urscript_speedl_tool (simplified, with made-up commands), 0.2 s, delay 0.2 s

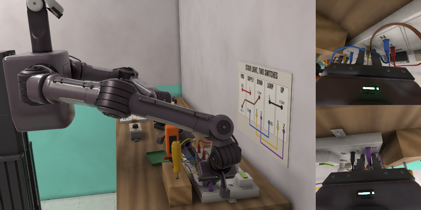R 143 495 949, -12 73 67, -99 -2 -15, 22. L 116 492 1117, 51 76 -39, 61 0 79, 21. Base. Camera 546, -1 23 97, 100 5 0

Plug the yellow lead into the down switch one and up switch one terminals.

right: speedl(in_tool([-0.081, 0.004, -0.156, 0.00, 0.00, 0.00]), a=5)
right: rq_move(205)
left: speedl(in_tool([-0.052, 0.001, -0.164, 0.00, 0.00, 0.00]), a=5)
left: rq_move(206)
set_base([0.000, 0.000, 0.00])
